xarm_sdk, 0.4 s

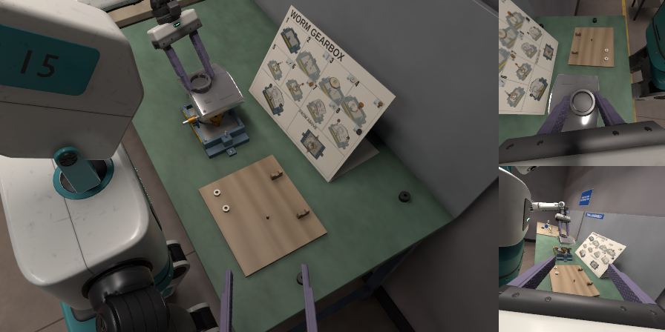R 280 -266 234, 47 87 -12, 88 -45 14, 128. L 398 303 182, 13 -51 -85, -97 -24 0, 63. Base. Camera 161 -445 936, 25 48 -84, 88 -48 -2
right.set_servo_cartesian([279.9, -265.8, 234.0, 130.3, -79.3, 111.9])
right.set_gripper_position(850)
left.set_servo_cartesian([397.7, 302.8, 182.0, -179.7, -31.8, -76.3])
left.set_gripper_position(415)
base.move(0.0, 0.0, 0.0)

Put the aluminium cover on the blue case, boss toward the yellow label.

right.set_servo_cartesian([279.7, -265.8, 233.8, 130.3, -79.3, 111.9])
left.set_servo_cartesian([389.5, 290.6, 173.9, -179.6, -31.9, -78.8])
left.set_gripper_position(349)
base.move(-0.1, 0.0, 0.0)
